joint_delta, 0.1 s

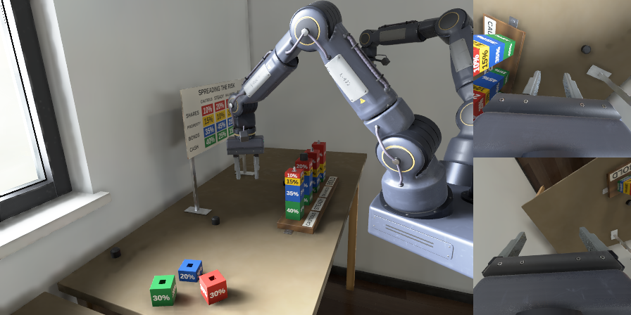R joints 10 30 10 62 -24 79 -8, 578 -330 325, 17 2 -98, -11 99 0, 110. L joints 10 29 -10 93 -18 54 -49, 470 364 148, -1 0 -100, 66 75 -1, 46. Torso joints 535. Base. Camera -318 910 493, 80 -52 -29, -56 -83 -6

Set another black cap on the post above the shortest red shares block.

L572553519432502491367500 B500500500
